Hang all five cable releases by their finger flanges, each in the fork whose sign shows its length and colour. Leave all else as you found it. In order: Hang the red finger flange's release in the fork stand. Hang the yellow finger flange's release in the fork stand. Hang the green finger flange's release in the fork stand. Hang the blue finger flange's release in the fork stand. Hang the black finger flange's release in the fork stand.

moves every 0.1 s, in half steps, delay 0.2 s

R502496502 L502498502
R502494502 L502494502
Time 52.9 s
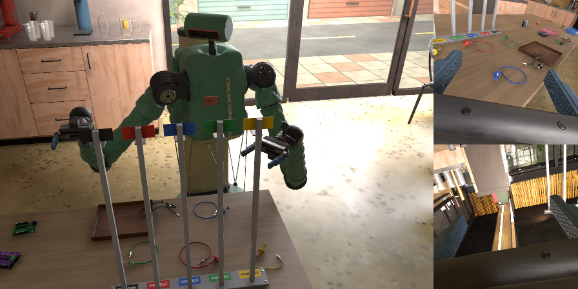C528 R373655532514507401599501514110e348748664 L534668527429507430430500571110e599761639

R502488502e500492498 L502488502e498492498
R502480502e500482498 L502480502e498482500
R502470502e502472500 L502470502e498472502
R501462504e502466500 L502464502e498466500
R501454504e500460498 L502456502e498460498
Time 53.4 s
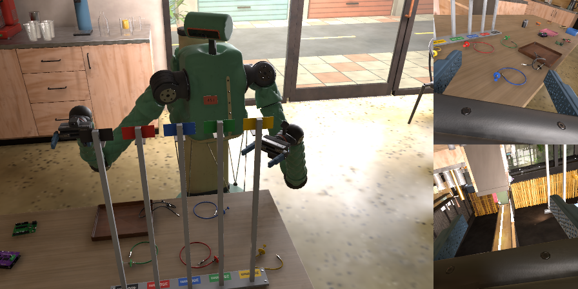C528 R373653532514507401599501514110e348747664 L534666527429507430430500571110e599759639

R502448502e497454493 L502448502e499454496
R502442502e494448490 L502442502e500450490
R500442502e494450490 L502444502e500452492
R500450502e499456496 L502452502e499456496
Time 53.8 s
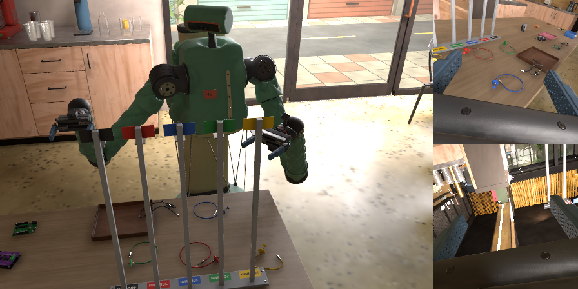C528 R373645532514507401599501514110e348738663 L534657527429507430430500571110e599751639

R502454502e500456498 L502454502e498456500
R502454502e500456500 L501454504e498456500
R502450502e498454498 L501452504e498454498
R502450502e499454496 L502450502e499454496
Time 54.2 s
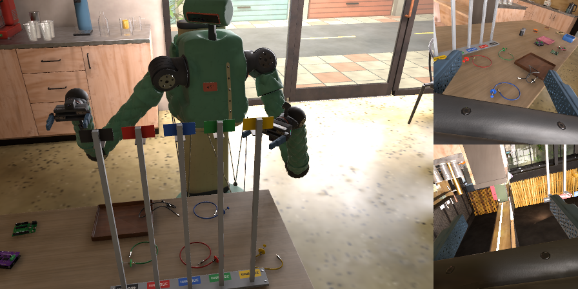C528 R373635532514507401599501514110e347729663 L534647527429507430430500571110e599742638

R501452504e500456498 L502452502e498454498
R501456504e502458500 L502458502e496458499
R502452502e500456498 L502454502e497456497
R502452502e500456498 L502452502e498454498
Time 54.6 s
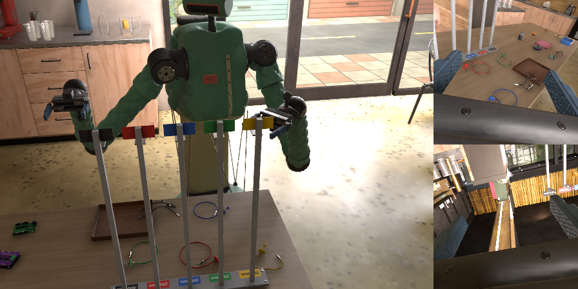C528 R373625532514507401599501514110e347720663 L534638527429507430430500571110e599733638

R502450502e498454498 L502450502e498454498
R501454504e500456498 L502454502e498456500
R502454502e500456498 L502454502e498456500
R502454502e500456498 L501454504e498456500
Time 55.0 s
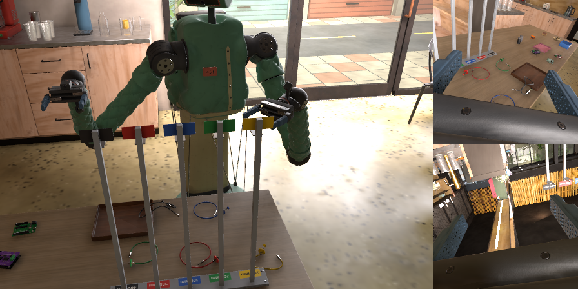C528 R373617532514507401599501514110e347711663 L534629527429507430430500571110e599724638

R502450502e499454496 L501452504e497454497
R501450504e499454496 L502452502e497454495
R501452504e500456498 L502452502e498454498
R502454502e500458498 L502456502e498456500
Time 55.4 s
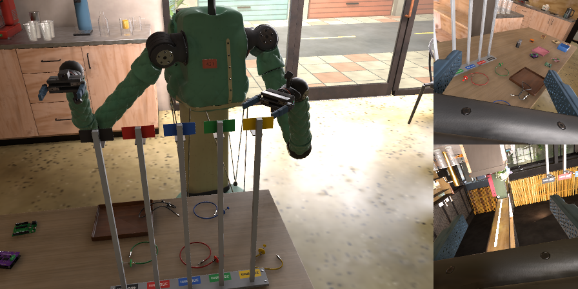C528 R373608532514507401599501514110e348702663 L534620527429507430430500571110e599715638

R502450502e499454496 L502452502e498456498
R502450502e498454498 L502452502e497454497
R501454504e500456500 L501454504e498456498
R501454504e500458498 L501454504e498456498
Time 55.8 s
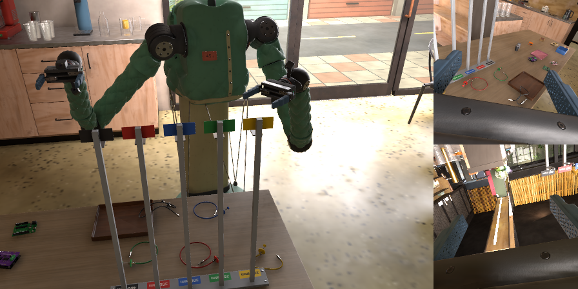C528 R373598532514507401599501514110e347692663 L534611527429507430430500571110e599705638

R501452504e501456496 L502454502e498456498
R502450502e499454496 L502450502e497454495
R502454502e498456498 L502454502e497456497
R502458502e502458500 L502458502e496458499
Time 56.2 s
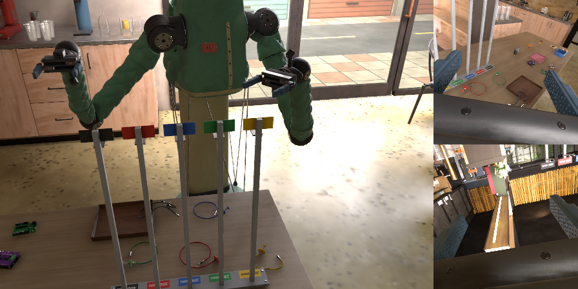C528 R373589532514507401599501514110e348683663 L534602527429507430430500571110e599696638

R501464504e507462506 L502466502e496462507
R501474504e505472503 L501476504e497472505
R503482503e502484500 L501484504e498484502
hold
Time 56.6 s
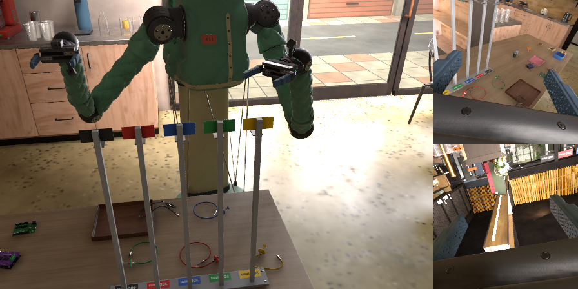C528 R372581532514507401599501514110e348675664 L534594526429507430430500571110e599688639

R502494502
L502494502
hold
hold
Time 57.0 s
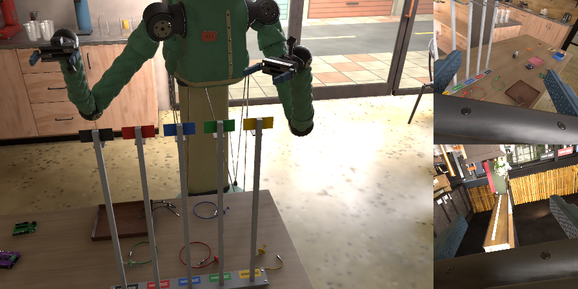C528 R373580532514507401599501514110e349673664 L534592527429507430430500571110e599686640

hold
R508494502498498500500
R516492500498494500500
R528490496497490497500
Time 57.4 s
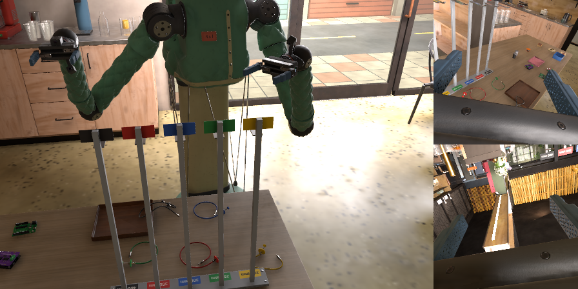C528 R373580532514507401599501514110e349673664 L534592527429507430430500571110e599686640

R541486493495486497500e495496487
R555484492491480494500e495496485
R565480492490476491500e494494482
R576476493488472489500e495496478
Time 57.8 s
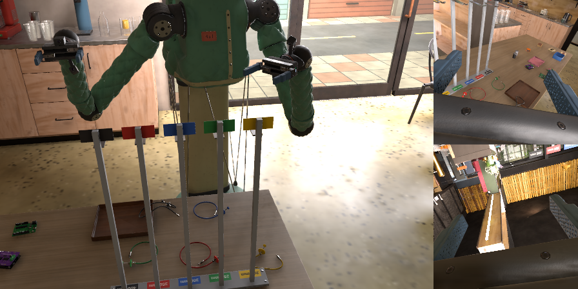C528 R379578531522504403598500522110e348673663 L534592527429507430430500571110e599686640

R583470495487470487500e494492474
R591468498485468484500e494492472
R596464504484464480500e493492470
R597462506485462476500e493490468
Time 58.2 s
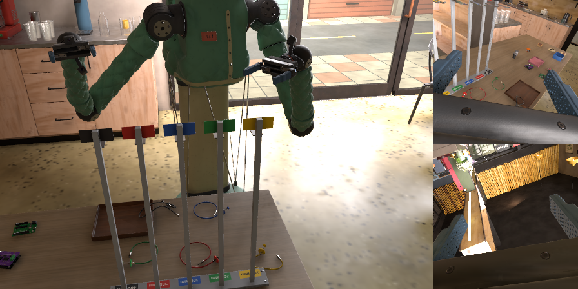C528 R394574529540493409591494541110e347672659 L534592527429507430430500571110e599686640

R594458509484462472500e492488465
R590456512485464468500e492486465
R581456513488464464500e492486463
R575456511491466461500e493484459
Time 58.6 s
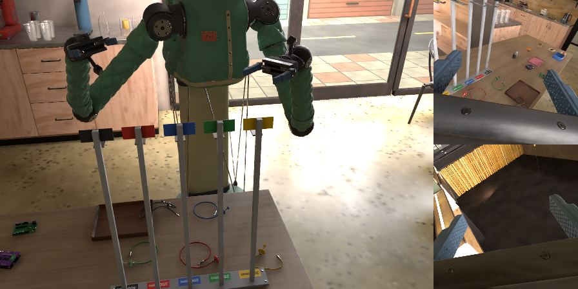C528 R414567529559475423576485563110e346670653 L534592527429507430430500571110e599686640

R564458507495468458500e493484459
R553462500500472455500e495486458
R545468492505476452500e496484456
R537480482511480451500e500490455
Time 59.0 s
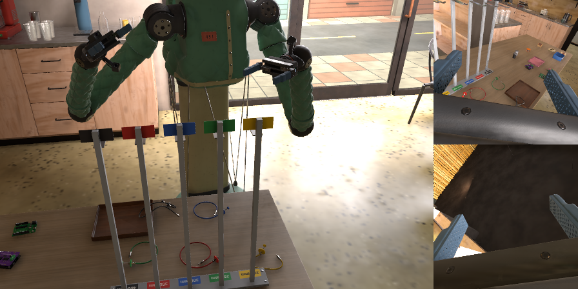C528 R428559530565454440552470580110e344667646 L534592527429507430430500571110e599686639

R531490470519484451500e503490453
R524504458525488452500e502488455
R522518450531494454500e500486455
R520536439538498459500e498484454
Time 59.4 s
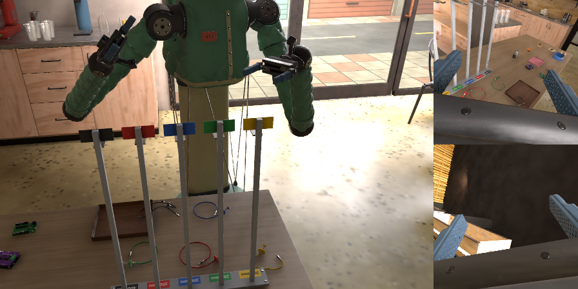C528 R435556525554439442527447581110e342662638 L534592527429507430430500571110e599686640

R522548433543502467500e497476452
R524560432545506473500e493470449
R528570433550508481500e492464447
R531576437552510487500e491456442
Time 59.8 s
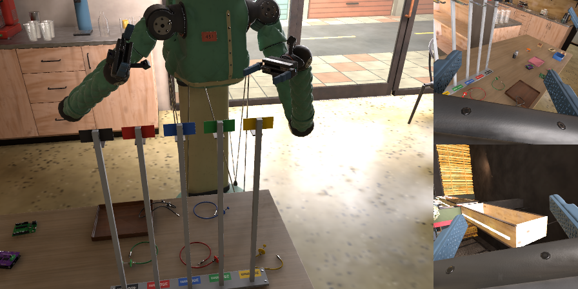C528 R439564511538444427508423563110e341658630 L534592527429507430430500571110e599686639

R531580446552512496500e489452442
R529584455552512504500e489450442
R525588463553512512500e488448444
R522590474552510516500e487446448
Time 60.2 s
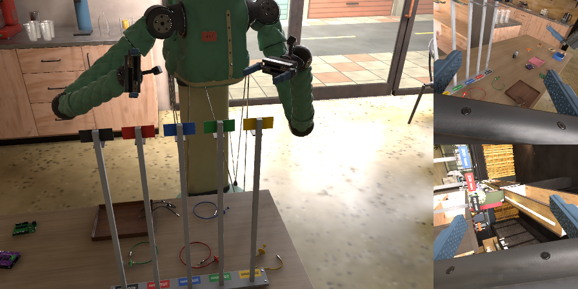C528 R445581498528471408505405531110e339651619 L534592527429507430430500571110e599686640

R518596486551510520500e488444452
R511596498550508522500e489448458
R505590507548506525500e490452463
R499586514548504525500
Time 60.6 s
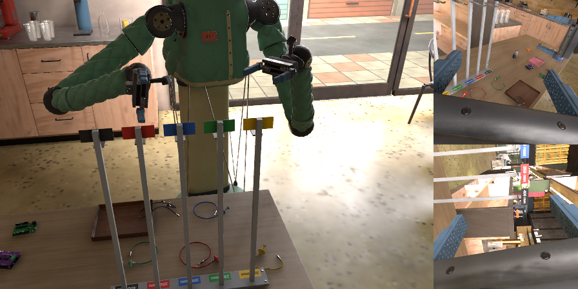C528 R449601493522508403518402496110e337640610 L534592527429507430430500571110e599686640

R493576521544504524500
R490570526539502525500
R487562530535502525500e497468479
R485554531534500522500e496468481
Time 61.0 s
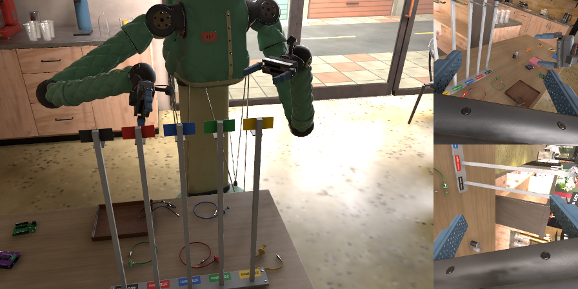C528 R448619496514542410534413465110e334631604 L534592527429507430430500571110e599686639

R485544529530500519500e498474483
R485538527527500516500e499482485
R488530526521500515500e501488488
R489520520516500510500e504494491
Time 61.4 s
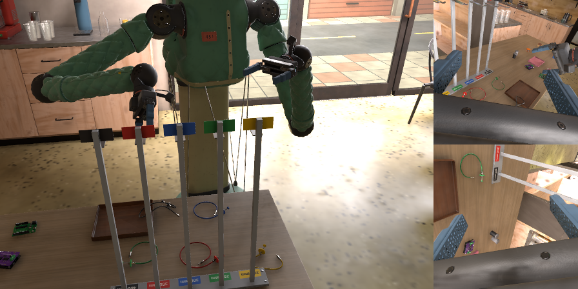C528 R445630501506562422546429447110e333624601 L534592527429507430430500571110e599686640

R493512515511500507500e504498493
R496504509507500504500e504498493
R501500506503500503500e506504493
Re508506494
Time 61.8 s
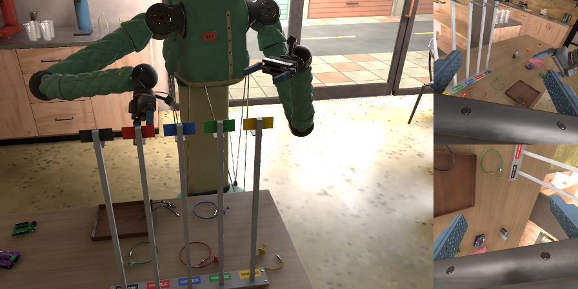C528 R442635504501570429550438440110e332620600 L534592527429507430430500571110e599686640

hold
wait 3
R501494504
R501494506
hold
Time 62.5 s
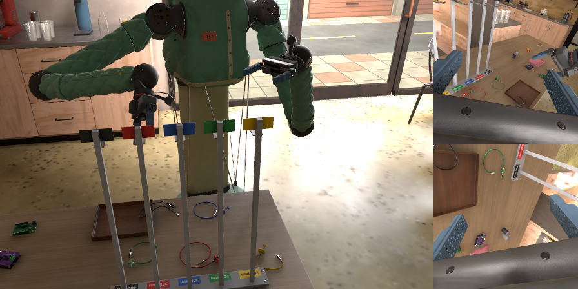C528 R442635505501571429551439439110e332620599 L534592527429507430430500571110e599686640

R501496504
hold
hold
R523502489500500502460 L522498501500496500500
R548510472500500502460 L546498498500492500500
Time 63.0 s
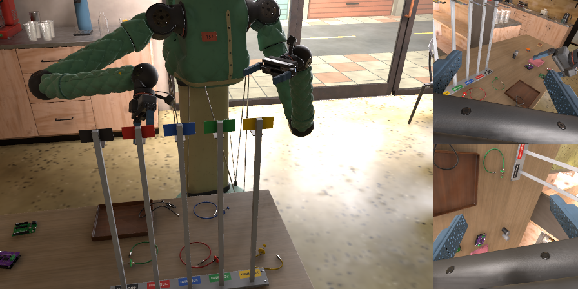C528 R442635505501571429551439439110e332620599 L534592527429507430430500571110e599686640

R574522455500502508460 L573498496500490500500
R586528446503504515460 L587498495500488500500
R594532441503506521470 L595498497500484500500e530498521
R594534440504508526500 L594496501498484500500e526500522
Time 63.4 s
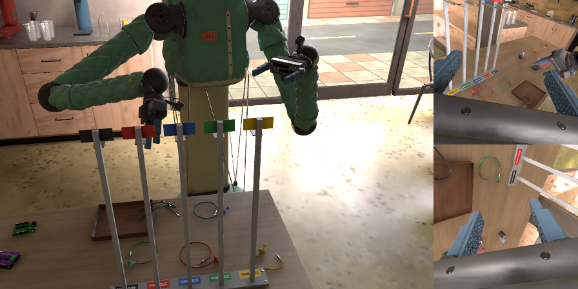C528 R453638498498571430553441439053e342629591 L544592526433508426426500567110e603686642

R590536441508508528500 L593494505498484500500
R588536440510508529500 L595494507500484500500
R588538440512508527500 L596496510500484500500
R588542440513508525500 L596498512500484500500
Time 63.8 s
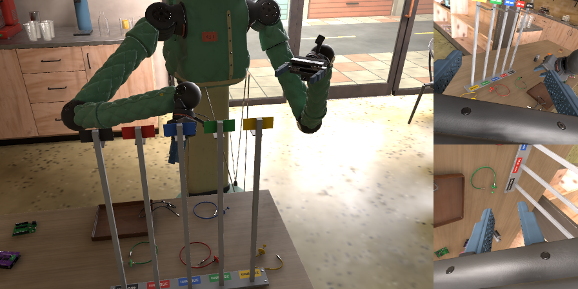C528 R471646485481573434559455433032e368641573 L563592525442507419419501559110e609685647

R588546440515508524500 L595498514500484500500e524500528
R583548441515508524500 L591496517500484502500
R581552441517506522500 L582498517500486500500
R575556443518506521500 L572498517500488500500
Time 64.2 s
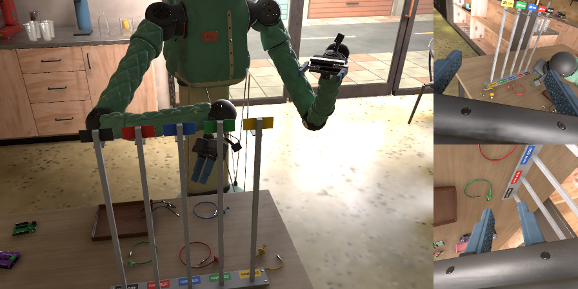C528 R489656472464574443561473426032e395643559 L583592527451507413413501549110e616685654

R571564442519506517500 L554496515500490500500
R564572443519506515500 L540496511500492500500
R546574451516504510500 L521496507
R530572460511502505500
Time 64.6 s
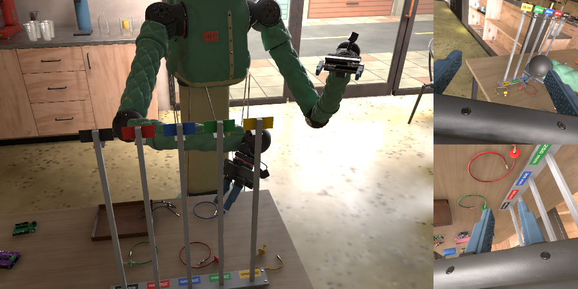C528 R505669460451575455560492421032e421642551 L597592530458507409409500542110e621684660

R509564471
R496548483500500500500 L493496503
R492528492
hold
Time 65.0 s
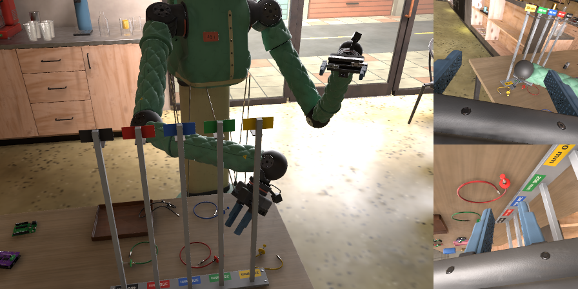C528 R510683452447575462559500419032e437642549 L599592530459507409409500541110e622684661

hold
hold
L498498502
R496498501
R494498501 L495496503
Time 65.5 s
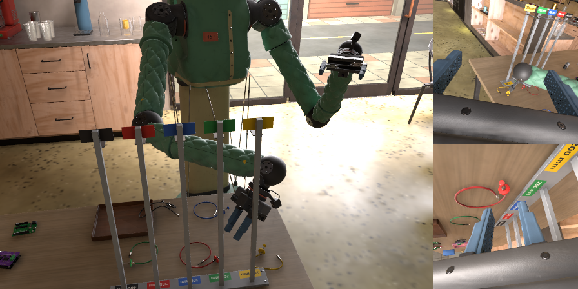C528 R510685451447575461559500419032e438643549 L599592531459507409409500541110e622684661

R494498501 L493494503
R494498501
hold
hold
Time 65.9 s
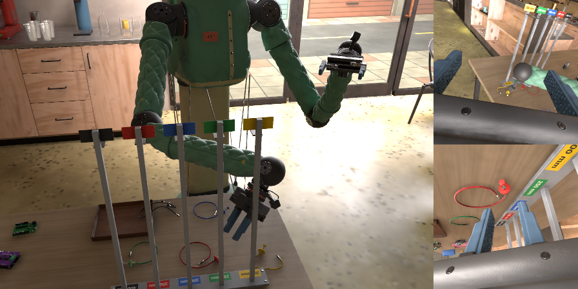C528 R509685451447575461559500419032e437643549 L598592531459507409409500541110e622684661

hold
R492510498
R487524493
R482534490500502500500
R480536489
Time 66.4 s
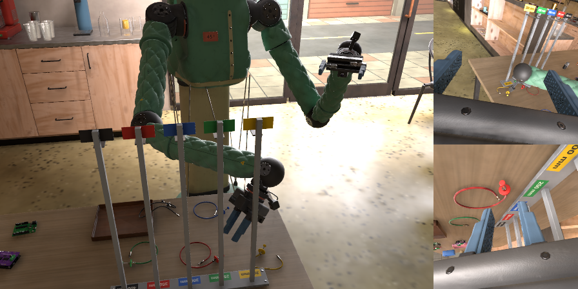C528 R508687450447575461559500419032e437643550 L598592531459507409409500541110e622684661

R479540491
R481538492
R485532493
R487526493
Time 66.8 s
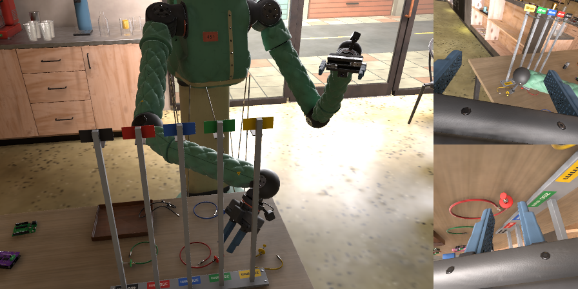C528 R505695448446575462558500419032e437645551 L598592530459507409409500541110e622684661

R490518498
R494510499
R496504501
hold
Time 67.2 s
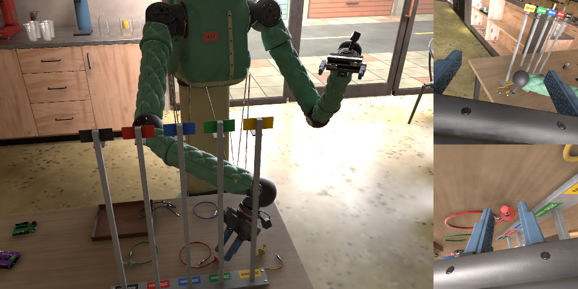C528 R503701447446575462558500419032e438646552 L598592531459507409409500541110e622684661

R498498502500500500468
hold
hold
hold
